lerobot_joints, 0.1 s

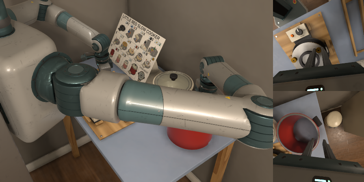R joints 84 71 -99 114 -98 77 -91, 500 -427 181, 0 0 -100, -70 -71 0, 38. L joints 80 29 -108 110 73 -73 -129, 514 103 97, 0 1 -100, 57 82 1, 23. Torso joints 808. Base. Camera -251 -665 961, 62 46 -64, 58 -81 -2
{"right_j1.pos": 83.7, "right_j2.pos": 70.7, "right_j3.pos": -98.8, "right_j4.pos": 114.2, "right_j5.pos": -98.0, "right_j6.pos": 77.3, "right_j7.pos": -91.1, "right_grip.pos": 30, "left_j1.pos": 80.4, "left_j2.pos": 28.5, "left_j3.pos": -107.9, "left_j4.pos": 110.2, "left_j5.pos": 73.2, "left_j6.pos": -72.6, "left_j7.pos": -129.0, "left_grip.pos": 18, "t1.pos": 808.5, "forward.pos": 0.0, "left.pos": 0.0, "turn_left.pos": 0.0}

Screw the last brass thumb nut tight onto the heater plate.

{"right_j1.pos": 83.7, "right_j2.pos": 70.7, "right_j3.pos": -98.8, "right_j4.pos": 114.1, "right_j5.pos": -98.0, "right_j6.pos": 77.3, "right_j7.pos": -91.1, "right_grip.pos": 30, "left_j1.pos": 78.0, "left_j2.pos": 29.0, "left_j3.pos": -104.9, "left_j4.pos": 109.9, "left_j5.pos": 72.4, "left_j6.pos": -75.0, "left_j7.pos": -105.0, "left_grip.pos": 26, "t1.pos": 808.3, "forward.pos": 0.0, "left.pos": 0.0, "turn_left.pos": 0.0}
